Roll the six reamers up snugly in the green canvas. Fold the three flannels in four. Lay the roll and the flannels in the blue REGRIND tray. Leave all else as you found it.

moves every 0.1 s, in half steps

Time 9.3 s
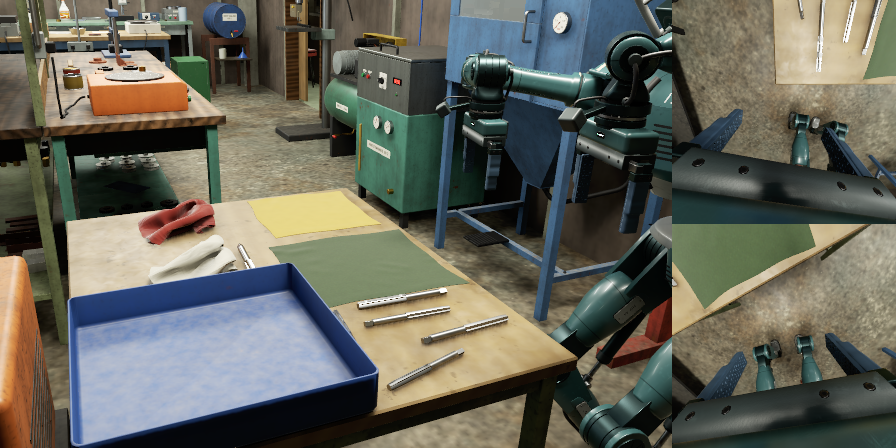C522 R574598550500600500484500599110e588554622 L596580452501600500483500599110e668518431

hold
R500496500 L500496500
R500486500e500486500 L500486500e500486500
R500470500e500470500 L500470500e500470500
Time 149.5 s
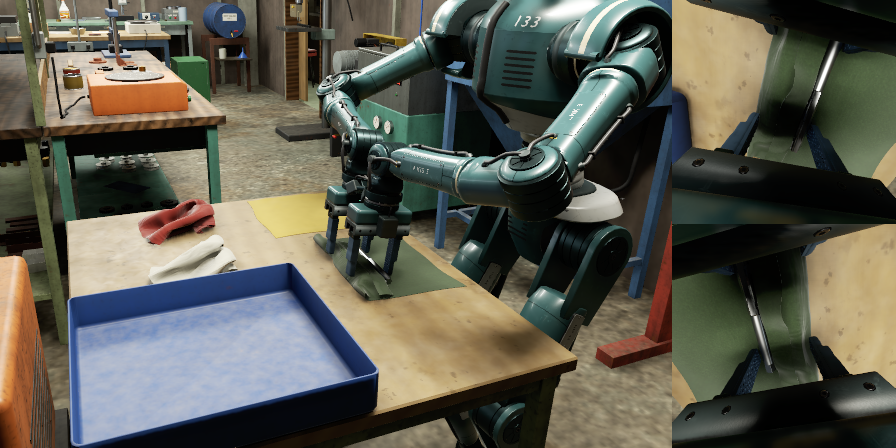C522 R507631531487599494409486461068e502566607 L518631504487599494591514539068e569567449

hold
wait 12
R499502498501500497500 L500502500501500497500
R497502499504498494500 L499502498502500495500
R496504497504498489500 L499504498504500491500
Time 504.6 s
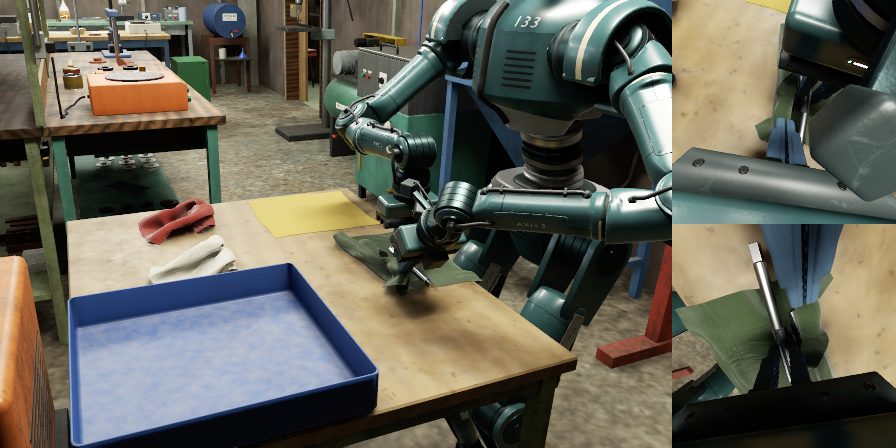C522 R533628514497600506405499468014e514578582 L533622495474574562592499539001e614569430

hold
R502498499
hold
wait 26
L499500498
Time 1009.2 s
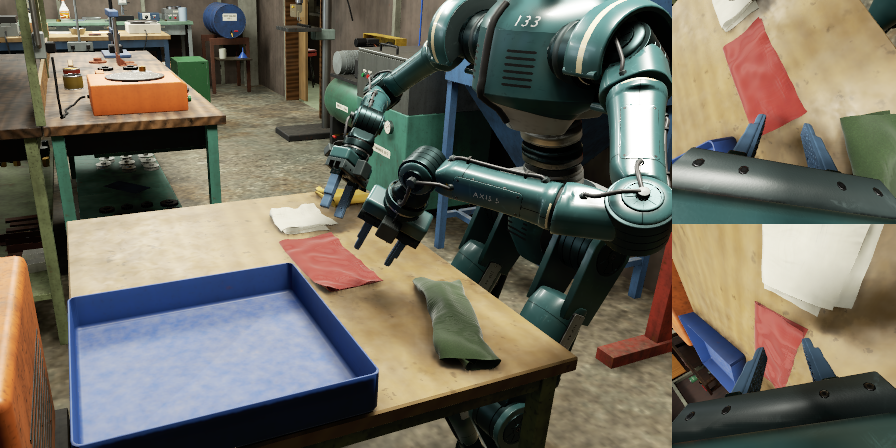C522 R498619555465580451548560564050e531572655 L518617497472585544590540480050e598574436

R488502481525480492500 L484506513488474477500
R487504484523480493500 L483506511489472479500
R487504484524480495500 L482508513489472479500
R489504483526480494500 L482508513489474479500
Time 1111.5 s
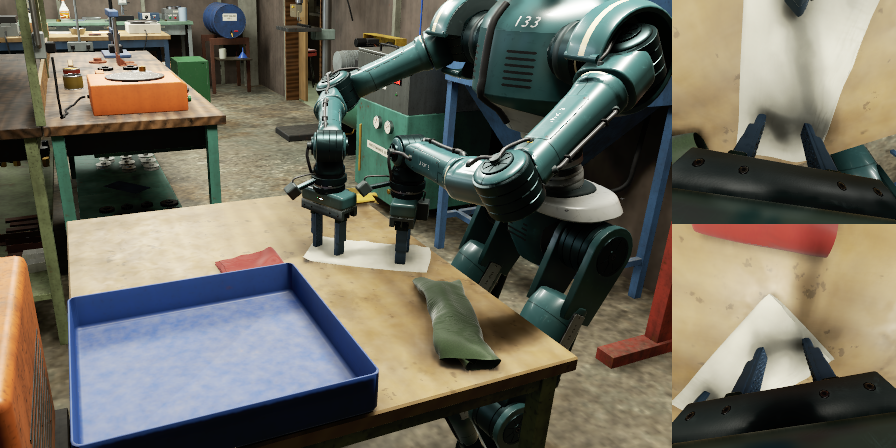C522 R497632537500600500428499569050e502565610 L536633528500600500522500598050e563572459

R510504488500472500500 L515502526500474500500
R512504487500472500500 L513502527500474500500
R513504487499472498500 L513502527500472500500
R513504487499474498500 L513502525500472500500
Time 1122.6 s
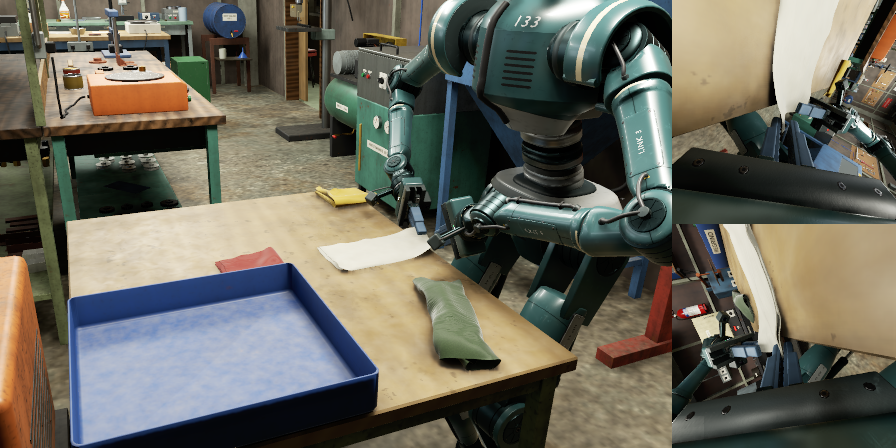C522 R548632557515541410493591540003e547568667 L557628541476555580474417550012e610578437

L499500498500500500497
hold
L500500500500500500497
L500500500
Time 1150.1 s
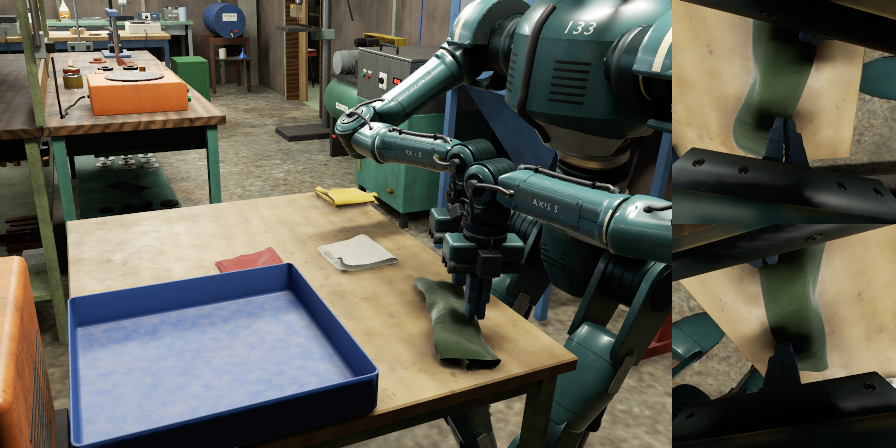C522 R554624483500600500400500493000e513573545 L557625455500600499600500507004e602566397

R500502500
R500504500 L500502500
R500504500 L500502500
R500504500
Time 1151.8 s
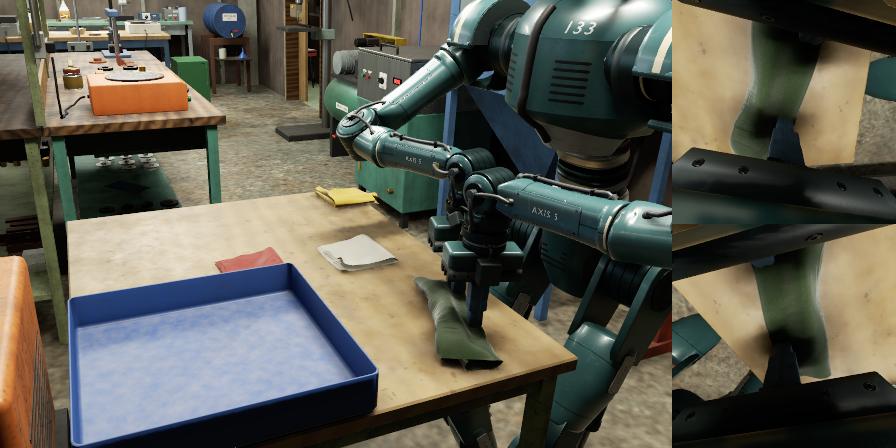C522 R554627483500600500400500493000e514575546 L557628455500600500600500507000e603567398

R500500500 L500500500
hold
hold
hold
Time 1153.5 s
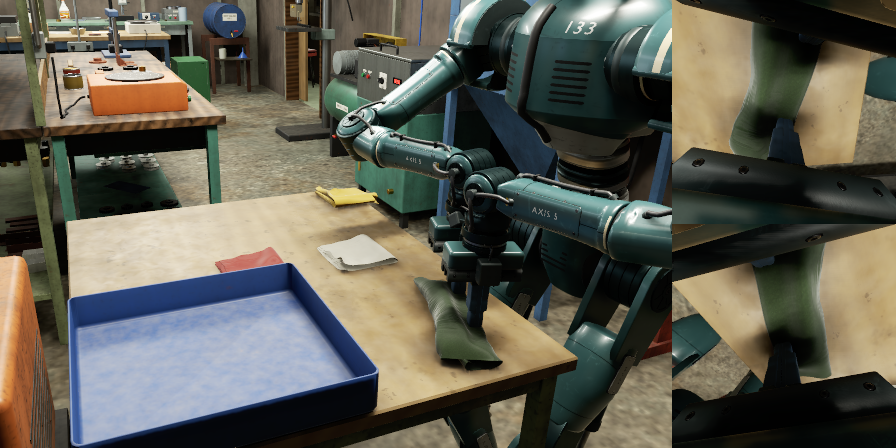C522 R554627483500600500400500493000e514575546 L557628456500600499600500507000e603567398

R496502500 L496502500
R493502499 L491502500
R488502499 L488502499
R487502500 L487502500
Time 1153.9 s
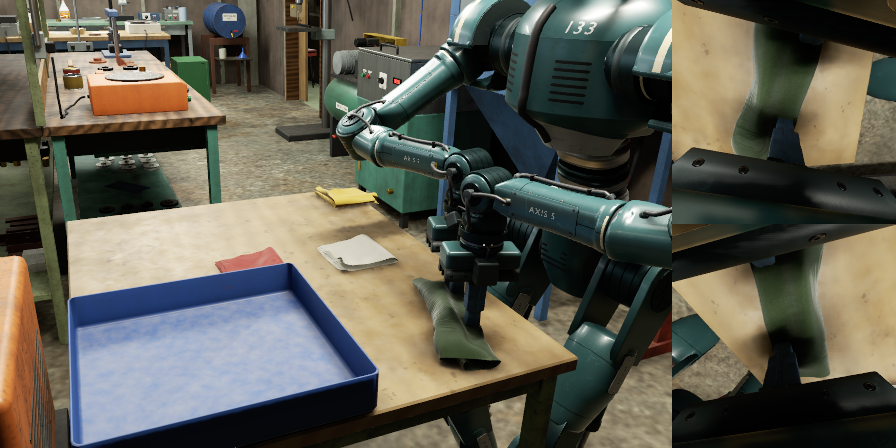C522 R553627483500600500400500493000e514574546 L556628455500600499600500507000e602567398

R487502500 L487502500
R486504498 L486502498
R486502498 L486500498
R487500500 L486500498
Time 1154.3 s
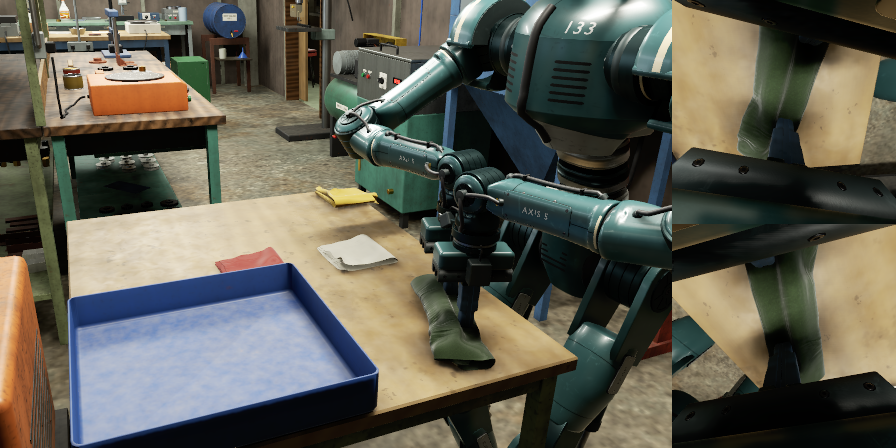C522 R550628483500600500400500493000e513574547 L553628455500600500600500507000e600567399

R488500499 L488500499
R488502499 L488502499
R488502499 L488502499
R488502499 L488502499
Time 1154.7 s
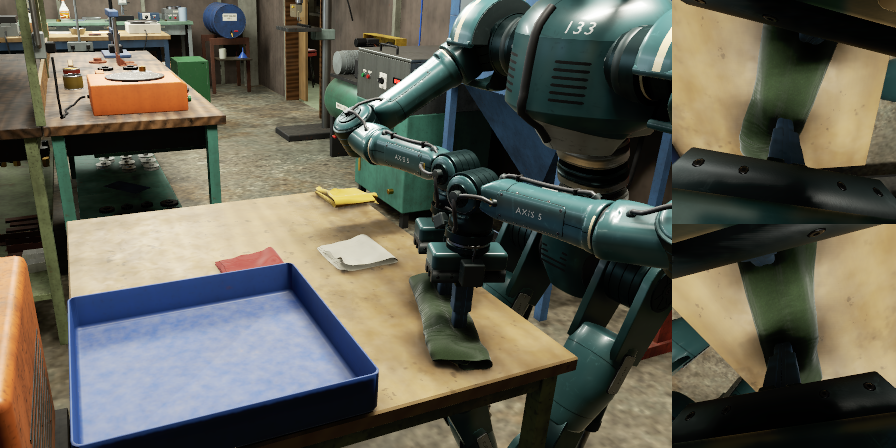C522 R548628483500600500400500493000e513573548 L551628455500600500600500507000e599567399

R488502499 L488502499
R488504499 L488502499
R488504499 L489502501
R488504499 L489502501
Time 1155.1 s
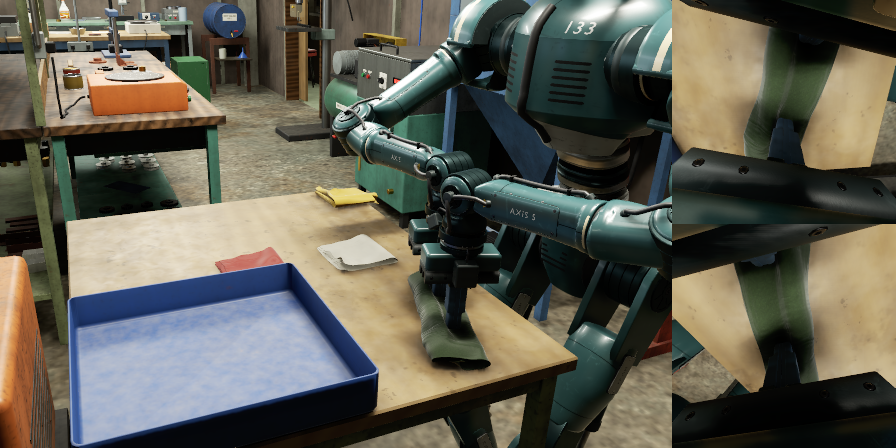C522 R546629483500600500400500493000e512573549 L548629455500600500600500507000e598567400

R488504499 L488502499
R491504500 L491502500
L496502500
hold
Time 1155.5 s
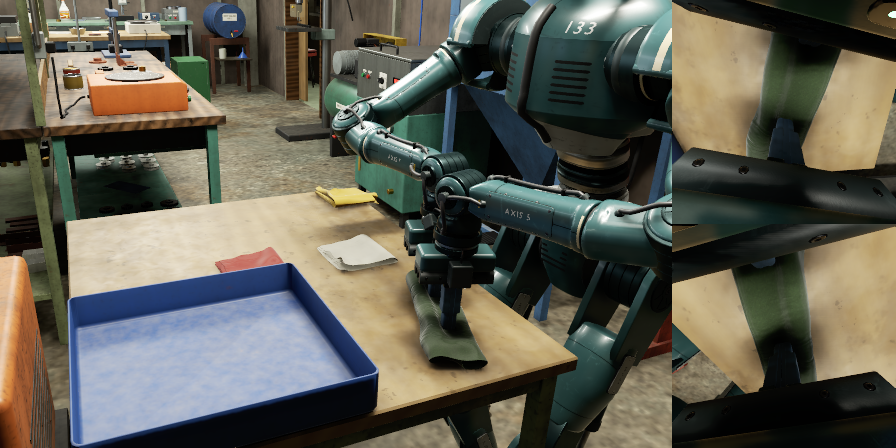C522 R544629482500600500400500493000e512572550 L546629455500600500600500507000e597567401

hold
R498502501
R496504500 L497502499
R494504501 L495502498
R491502500 L491502500
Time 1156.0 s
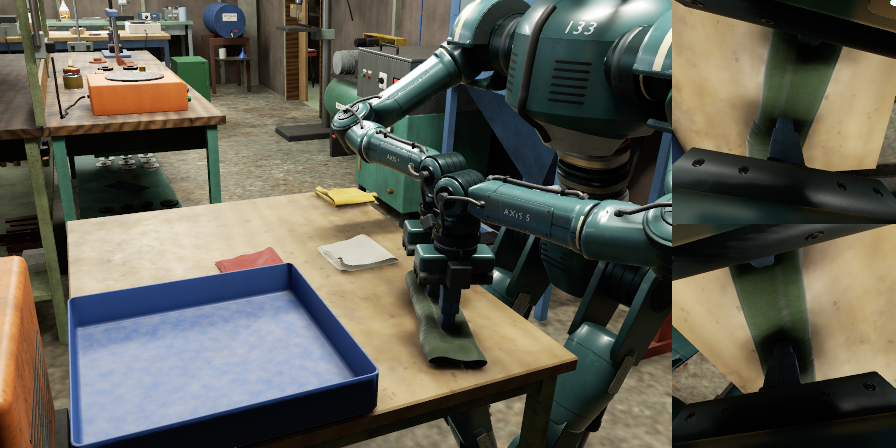C522 R543629482500600500400500493000e512572550 L546629455500600500600500507000e597567401

R488502499 L488502499
R487502500 L487502500
R487502500 L487500500
R488502499 L487500500
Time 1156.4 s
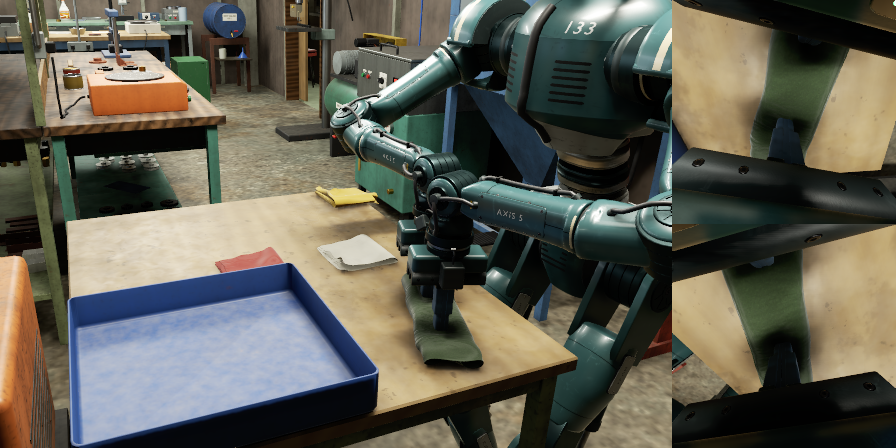C522 R540629482500600500400500493000e511572551 L543629455500600500600500507000e595567402

R488502499 L487500500
R487502500 L487502500
R487502500 L487504497
R486502498 L488504499
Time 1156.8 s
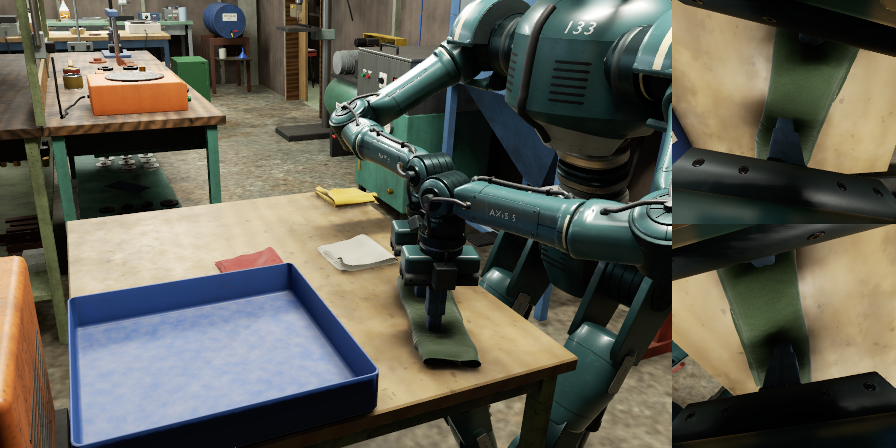C522 R538629482500600500400500493000e511571551 L540630454499600500600501507000e593567403

R487502497 L488504499
R487504500 L487502500
R487502500 L487502500
R487502500 L488502499
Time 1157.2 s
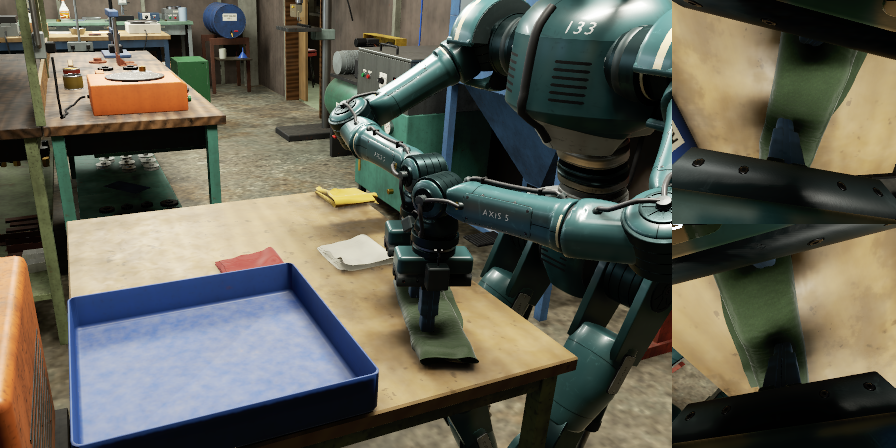C522 R535629482500600500400500493000e510571552 L538630454500600500600501507000e592567404

R486502498 L488502499
R487502500 L487502500
R488502499 L488502499
R491502500 L490502498
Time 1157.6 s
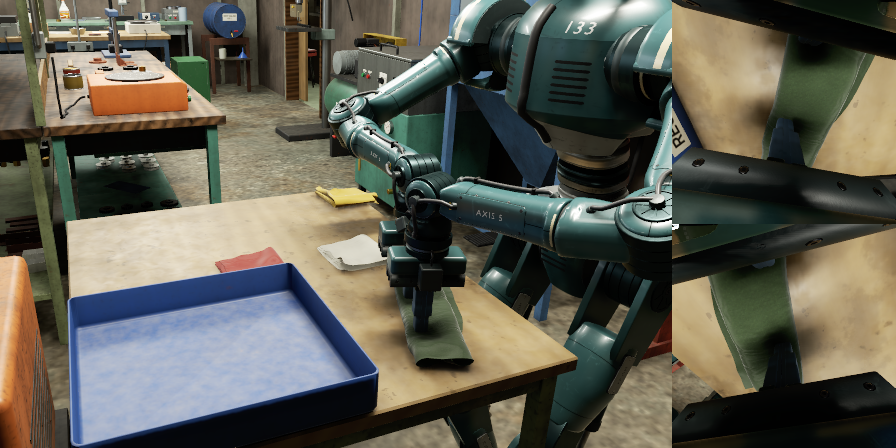C522 R533629482500600500400500493000e510570552 L535630454500600500600500507000e590567405

hold
R497502499
hold
hold
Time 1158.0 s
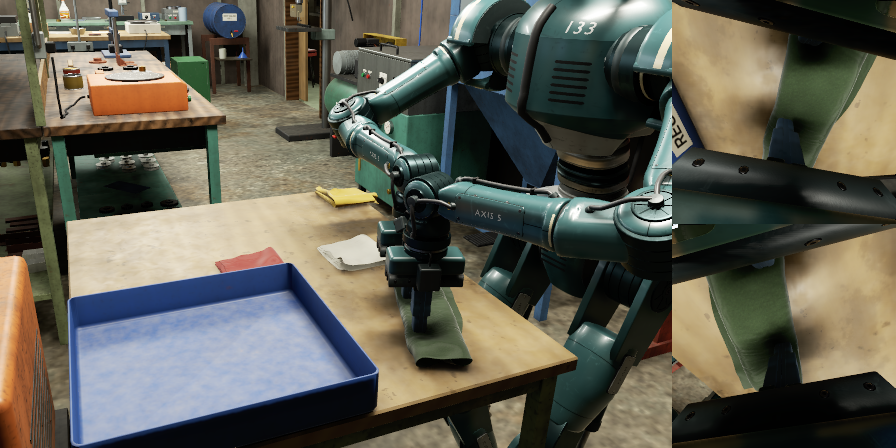C522 R532629482500600500400500493000e510570552 L535630454499600500600501507000e590567405

R500500500 L500498500
R500494500 L500494500
R503486501 L503484501501498497500
R509476500 L507476501
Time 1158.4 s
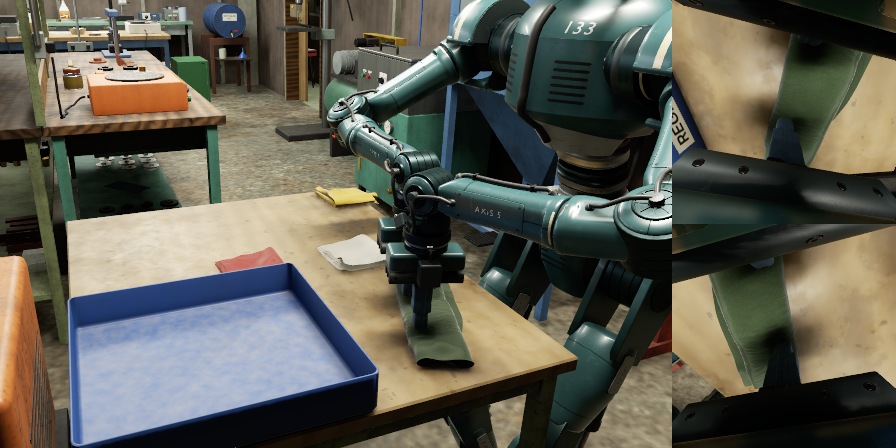C522 R532627482500600500400500493000e509570552 L535628454500600500600500507000e590567404

R516476501 L516476501
R525482501 L523482502
R532488502 L530490503
R535494503 L535494503
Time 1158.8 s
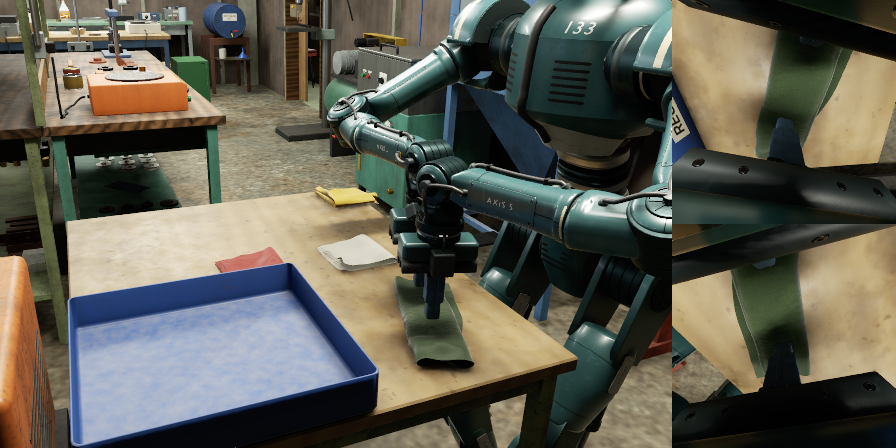C522 R538623482500600500400500493000e509569551 L541624455500600500600500508000e592566402

R534500501 L535500503
R530506503 L530506503
R523514502 L523516502
R514522502 L514522502
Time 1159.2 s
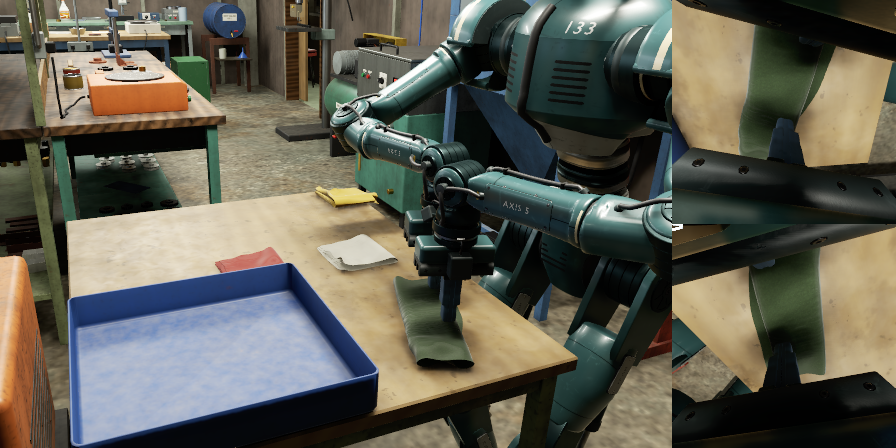C522 R544625483500600500400500493000e511571550 L547626455501600500600499508000e596566401

R507518501 L507518501
R503510501 L504510498
R502504499 L502504499
hold
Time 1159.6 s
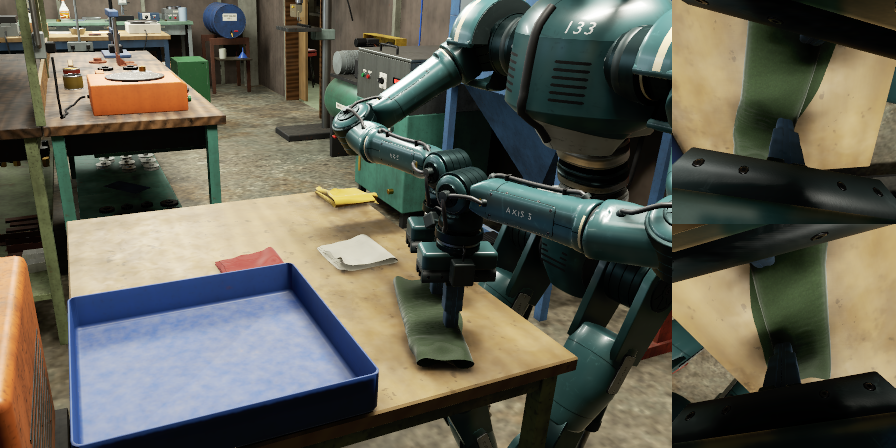C522 R545628483500600500400500493000e512573549 L547628455501600500600499508000e597567401

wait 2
L500502500
R498502501
R498506501 L500506500
R500510500 L500508500
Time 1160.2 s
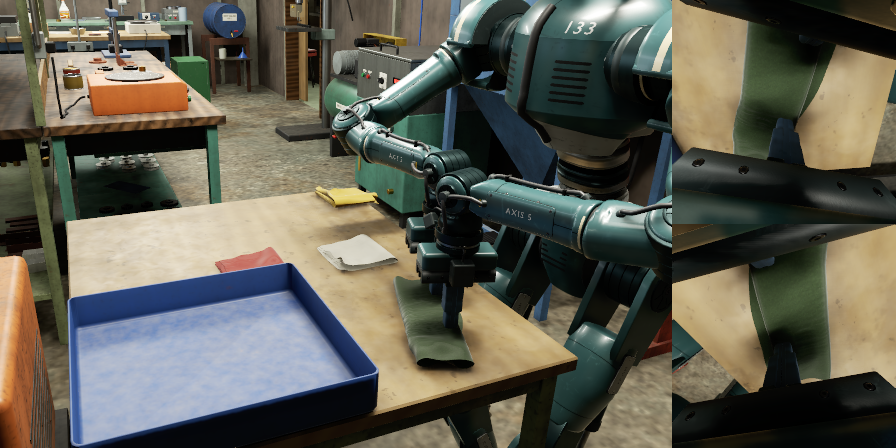C522 R544628483500600500400500493000e512573550 L547629455501600500600499508000e597568401

R500508500 L500508500
R500500500 L500500500
hold
hold
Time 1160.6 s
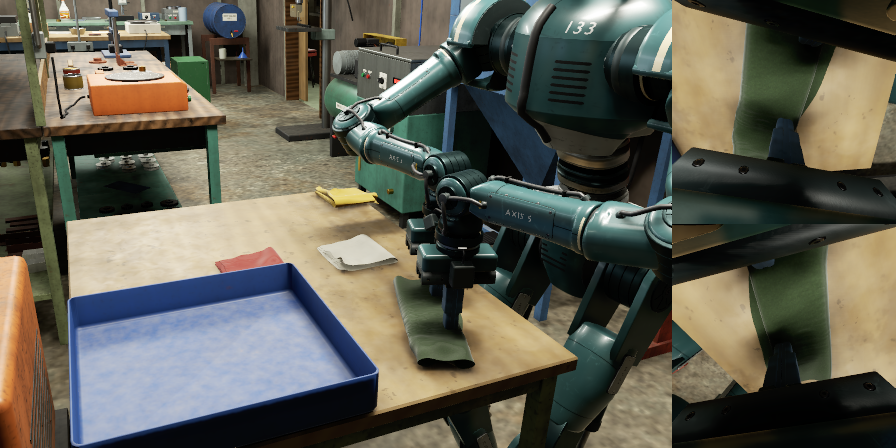C522 R544628483500600500400500493000e512573550 L547629455501600500600499507000e597568401

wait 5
R500502500 L500502500
hold
R500504500 L500502500
hold
hold
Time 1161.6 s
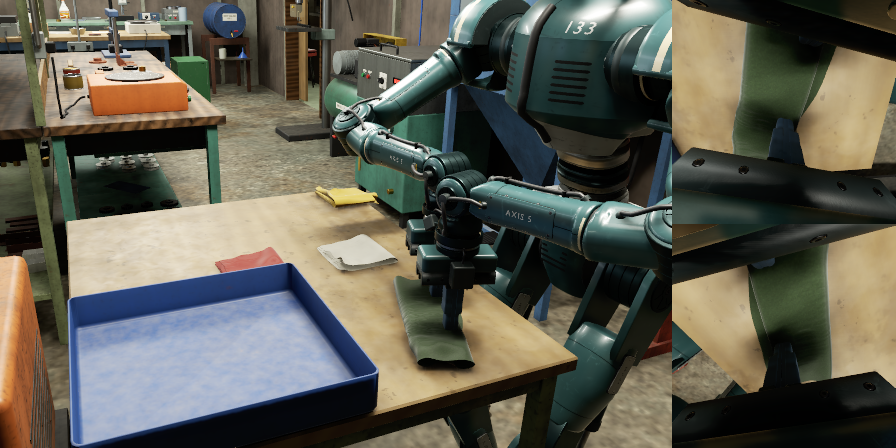C522 R544629483500600500400500493000e512573550 L547629455501600500600499508000e597568401

L500502500
L497502499
R497502499
R493502499 L493502499
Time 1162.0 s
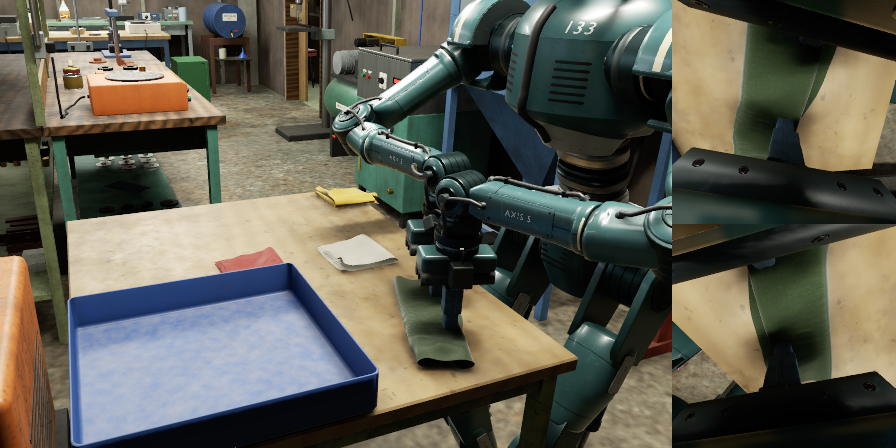C522 R544629483500600500400500493000e512573550 L547629455501600500600499507000e597568401

R488502499 L488502499
R487502500 L487502500
R484502499 L487502500
R484502499 L484502499
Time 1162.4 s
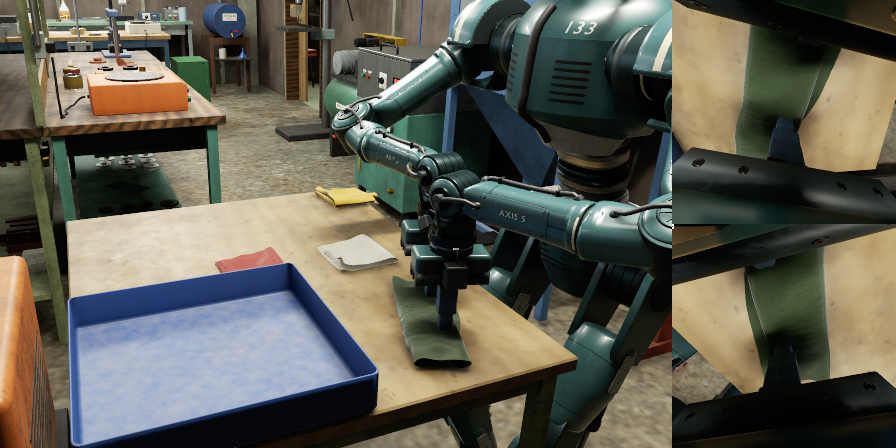C522 R542629482500600500400500493000e512573550 L545629455501600500600499507000e596568402

R484502499 L484502499
R484502499 L484502499
R484502499 L484500499
R484502499 L484500499
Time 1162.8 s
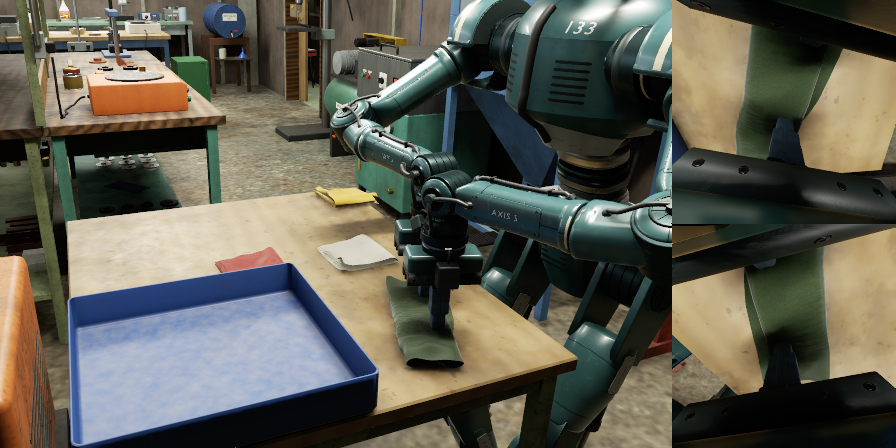C522 R539629482500600500400500493000e511572551 L542629455501600500600499508000e594568403

R484502499 L484502499
R484502499 L486502498
R484502499 L484502499
R484502499 L484502499
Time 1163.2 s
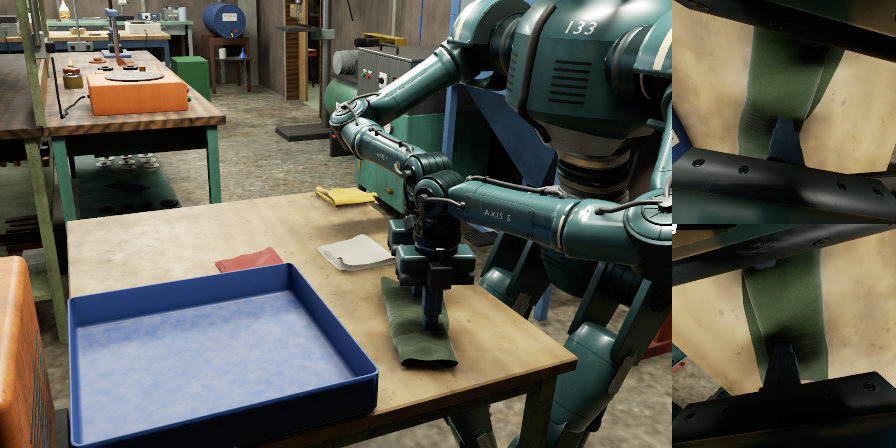C522 R536629482500600500400500493000e511571552 L539629455501600500600499507000e592568404

R484504499 L484502499
R484502499 L486500498
R484502499 L484500499
R484504499 L484502499
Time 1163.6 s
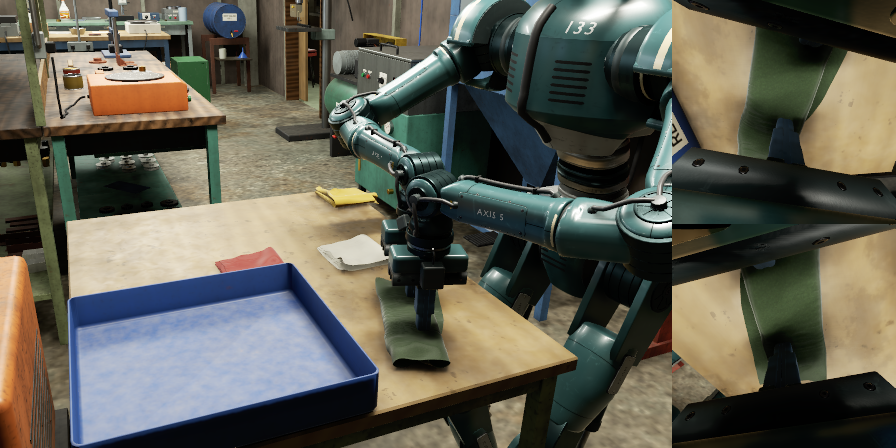C522 R533629482500600500400500493000e510571552 L536629454501600500600499507000e591568405

R484504499 L486502498
R484502499 L487502500
R484502499 L487502500
R484502499 L486502498
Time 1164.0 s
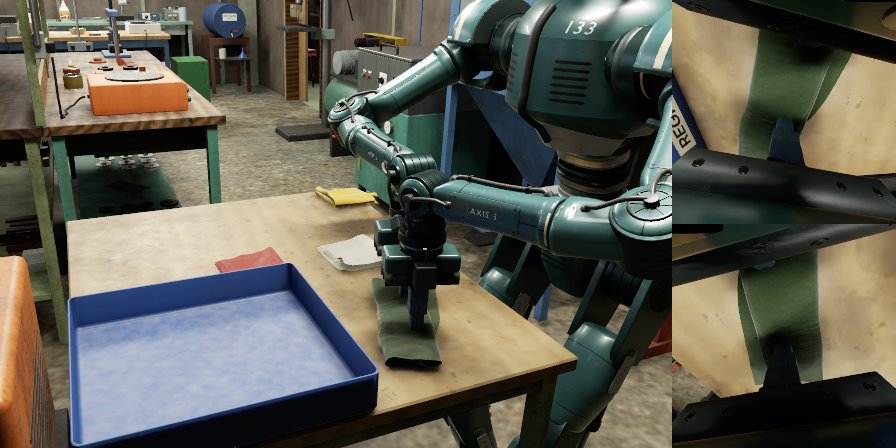C522 R531629482500600500400500493000e510570553 L533629454501600500600499508000e589567406

R484502499 L484502499
R484502499 L484502499
R484502499 L487502500
R485502501 L487502500
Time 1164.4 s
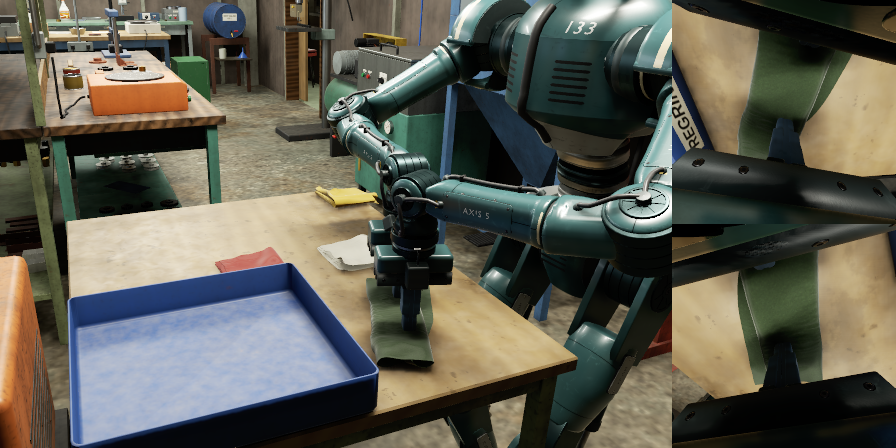C522 R528629481500600500400500493000e509569553 L531629454501600500600499508000e587567407

R485502501 L486502498
R487502500 L488502499
R490502498 L491502500
hold
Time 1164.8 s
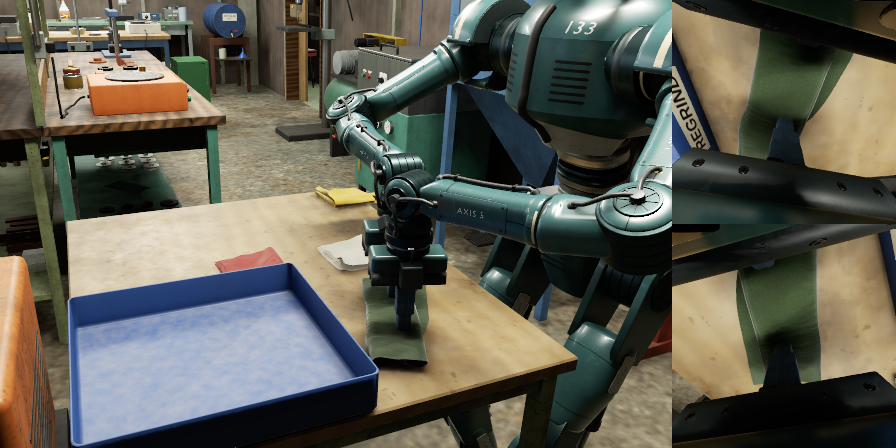C522 R526629481500600500400500493000e509569554 L529629454501600500600499508000e586567408

hold
hold
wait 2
R500504500 L499504498
R498506501 L499506498
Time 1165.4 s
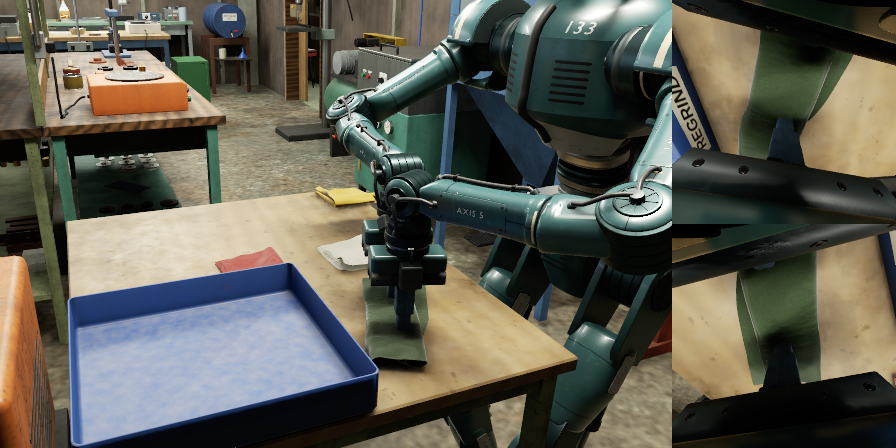C522 R526629481500600500400500493000e509569554 L529629454501600500600499508000e586567408

hold
R498508501
hold
hold
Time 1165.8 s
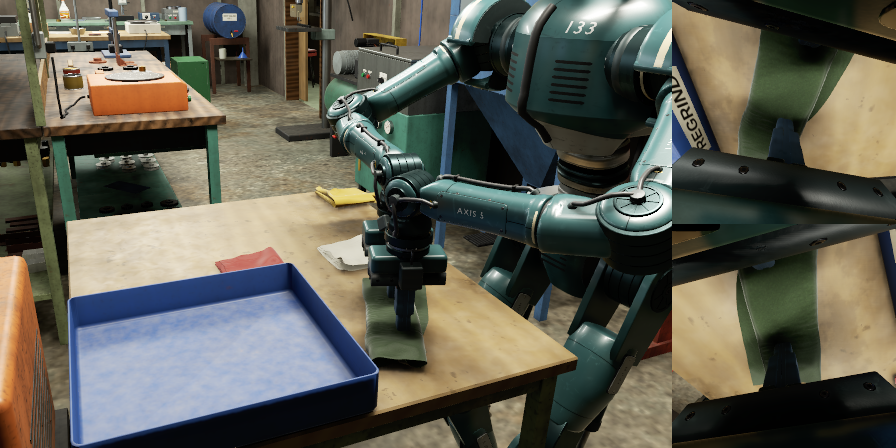C522 R526629481500600500400500493000e509569554 L529629454500600500600500508000e586567408

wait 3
R497506499 L497506499
R496506500 L496506500
R491508500 L493506499
R487506500 L488506499
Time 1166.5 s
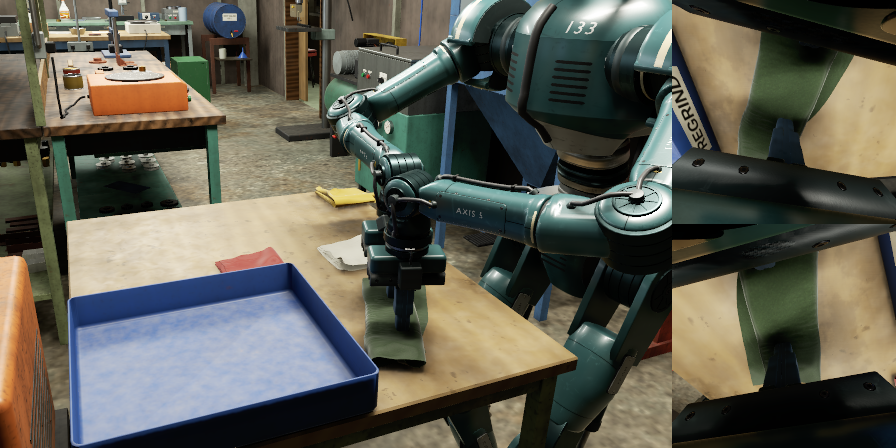C522 R525629481500600500400500493000e509569554 L528629454501600500600499508000e585567408

R487506500 L487506500
R487508500 L487506500
R485508501 L487506500
R485506501 L487506500
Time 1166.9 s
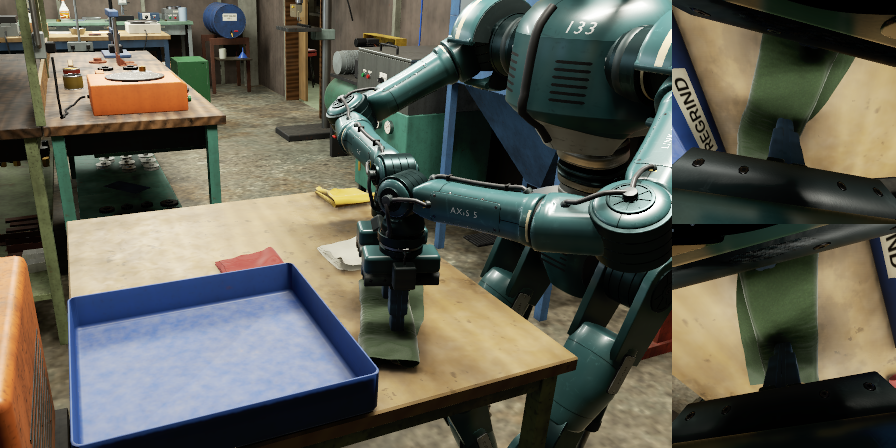C522 R523629481500600500400500493000e509569554 L526629454501600500600499508000e584567409

R485506501 L486506498
R487508500 L487506497
R487508500 L488506499
R485506501 L487506500
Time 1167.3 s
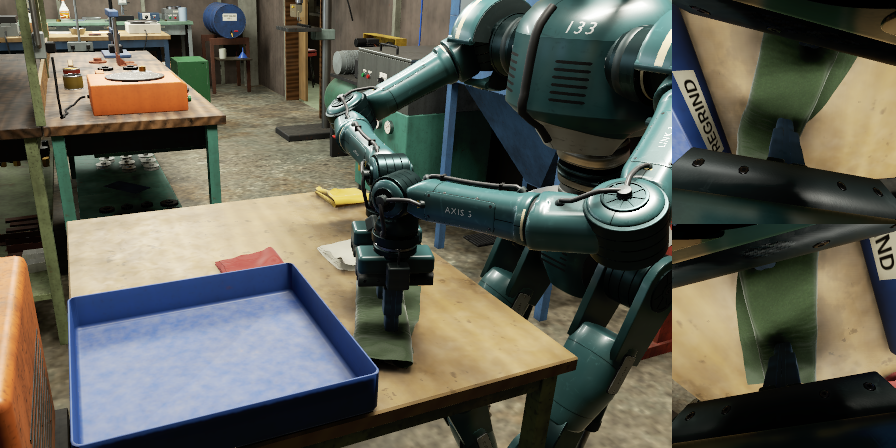C522 R521629481500600500400500493000e508568554 L524629453501600500600499508000e583567410

R485506501 L486506498
R485508501 L486506498
R485508501 L487506500
R485506501 L487506500
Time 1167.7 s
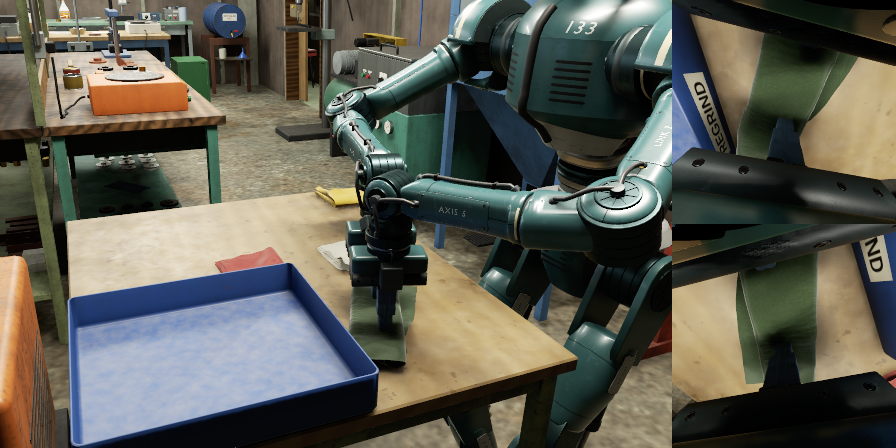C522 R519629481500600500400500493000e508568554 L521629453501600500600499508000e581567411

R484508499 L486508498
R484508499 L486506498
R485506501 L488506499
R485508501 L487506500
